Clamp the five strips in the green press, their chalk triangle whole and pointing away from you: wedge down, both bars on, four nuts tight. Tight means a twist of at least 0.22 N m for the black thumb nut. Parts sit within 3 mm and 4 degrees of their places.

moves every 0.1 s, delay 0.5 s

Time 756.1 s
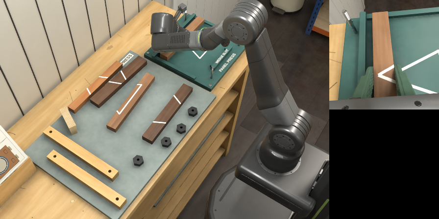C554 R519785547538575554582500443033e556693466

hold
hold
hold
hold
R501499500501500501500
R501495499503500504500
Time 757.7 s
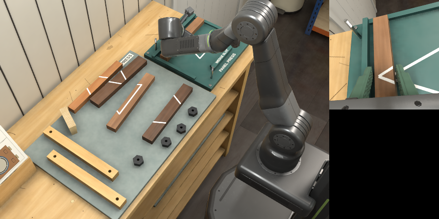C554 R519782547524572565579524444039e564688461

hold
R501499500
hold
hold
hold
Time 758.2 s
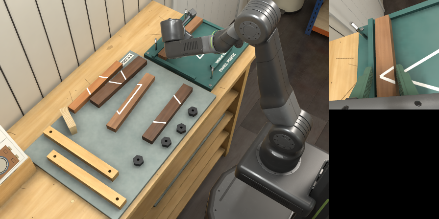C554 R516782548519571568578531445039e563688462

R503486497498500497500
R504472495496499494500
R501460493493493490500
R495458492492486486510
R485469488494476489500
R478487485497468493500
R476497483499464497500
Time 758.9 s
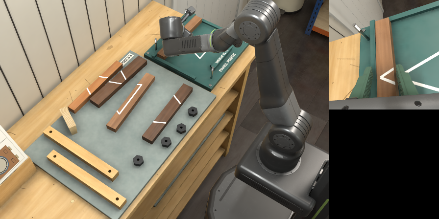C554 R517776548522572566579526445039e565687460

R474501483499463499500
R474503482499462499500
R474503480500462499500
R475503479500463499500
R476502480500464499500
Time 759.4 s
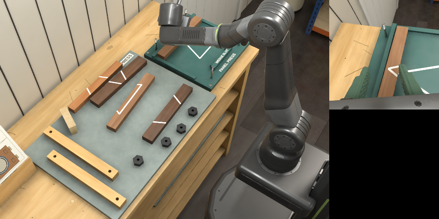C554 R508764541504575566599508486049e573683453

R478502481500466499500
R480502482500469499500
R482502483500471499500
R482502483500471498500
R482502481500470498500
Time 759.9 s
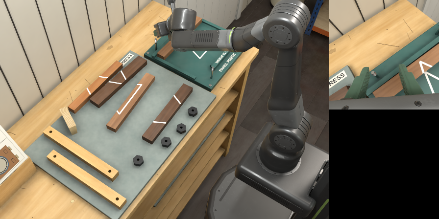C554 R494766531463576554586506551049e580680449

R481503480500468499500
R480503478501465499500
R479502476501463499500
R480502476501462500500
R481502476501462500500
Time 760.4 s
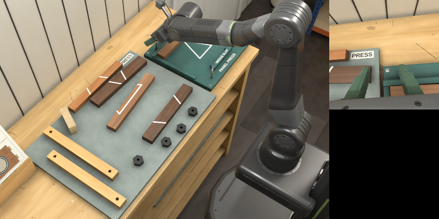C554 R484767522442577527547504588049e580680451

R482503476501462499500
R482503476501462499500
R484503477501463500500
R486502479501465500500
R489502484501472500500
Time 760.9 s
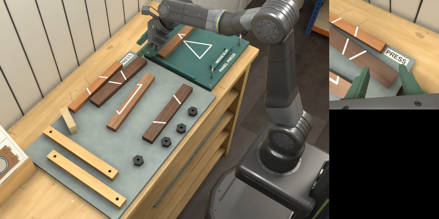C554 R473769510438577488482502598049e571684459

R492501488500480501500
R497500493500490501500
R500500498500497500500
R501499500
hold
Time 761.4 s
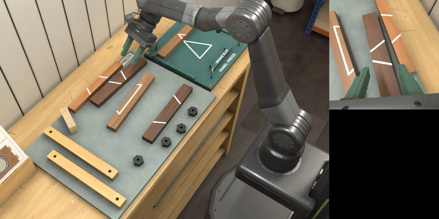C554 R464770499458579455427500569049e556693467

R500501499
R496508493498500502500
R491516487495500504500
R491522487495500504500
R493524491497500503500
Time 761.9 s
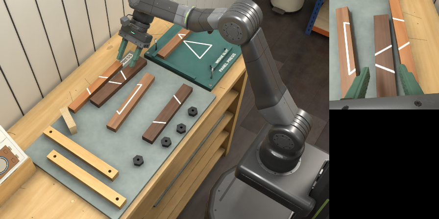C554 R463770498462578451421500562049e554695468

R497520495498500502500
R500515497
R501513499
R500512500
R501507500
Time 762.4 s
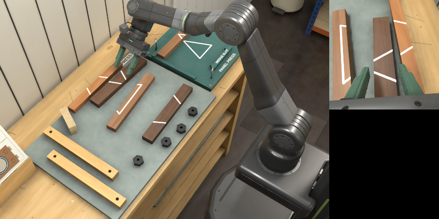C554 R459779493458573447421500562049e550698470

hold
hold
R500499499500500500482
hold
hold
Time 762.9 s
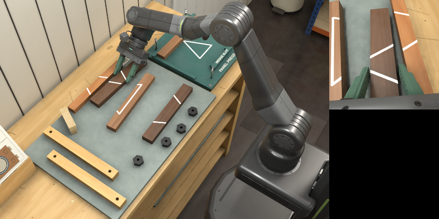C554 R459786493457572446421500562049e548700471

R501499500
hold
hold
R501487500
R501473500
R502461500500501500500
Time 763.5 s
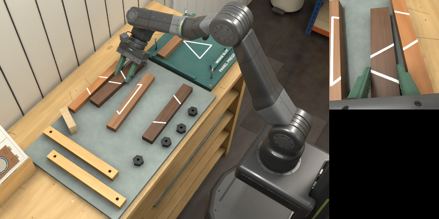C554 R459786493458572446421500562042e548700471

R503457501500504500500
R507459506500512500500
R512466511500521501500
R517480515500528501500
R520492517500532500500
R520499518500533500500
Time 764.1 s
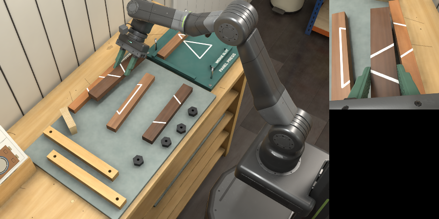C554 R459772493456573447423500564042e553695468

R521500518500533500500
R522499519500533500500
R522499519500533500500
R522499519500532500500
R523500518500532500500
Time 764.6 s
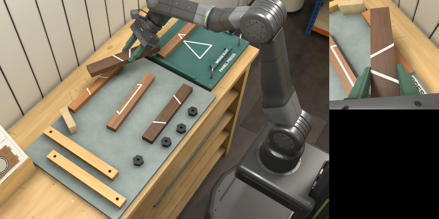C554 R468763501436572475464500593042e570684458

R522499516500529500500
R519499514501526500500
R517499513501524500500
R516499511500522500500
R517499511500522500500
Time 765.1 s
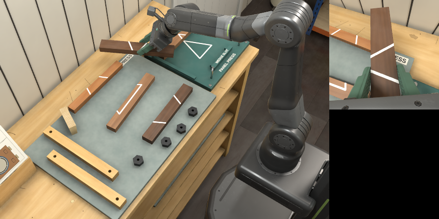C554 R479764511433573516523501597042e583679448

R518499512500524500500
R521499514500527500500
R525499516501530501500
R527499516501533501500
R527499516500534501500
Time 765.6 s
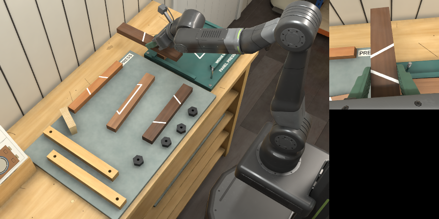C554 R489763518447573543563500578042e586678445

R528499515500533500500
R528499514500533500500
R529499513500534500500
R528499513500534500500
R528500512500533500500
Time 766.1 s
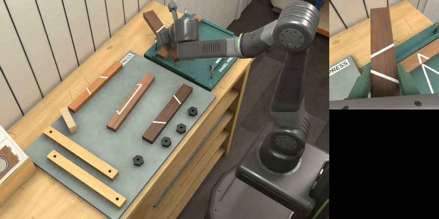C554 R502764526477573565595500532042e583679445

R527503511500532500500
R524516509500528500500
R518528506500522500500
R511531503500512500500
R505527501500505500500
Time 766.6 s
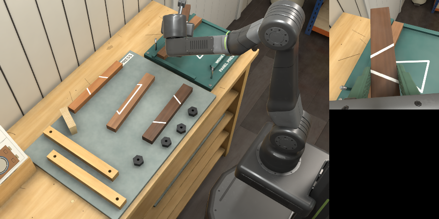C554 R517763534519573566596500472042e574682450

R502515499
hold
hold
hold
R500503499
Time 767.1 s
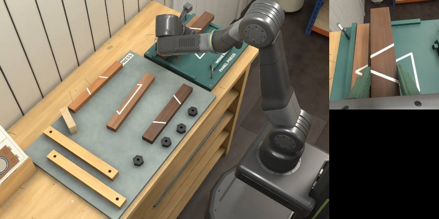C554 R524776537539573556582500442042e564687457

R500506499499500500500
R500509499498500501500
R500510499498500502500
R501509500
R502506501
